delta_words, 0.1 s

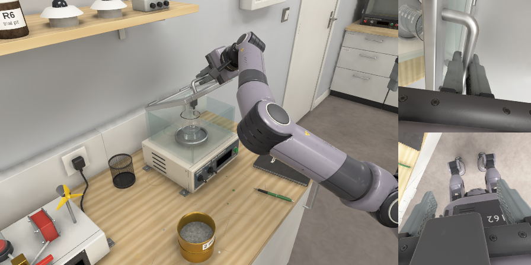R 582 313 703, 0 100 0, 100 0 7, 94. L 9 343 831, -59 62 51, -46 -78 41, 12. Camera 708, 0 55 83, 100 1 0

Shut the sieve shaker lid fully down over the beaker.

R left 1 tipaway 0 L right 12 down 36 near 12 tipright 1 close 4
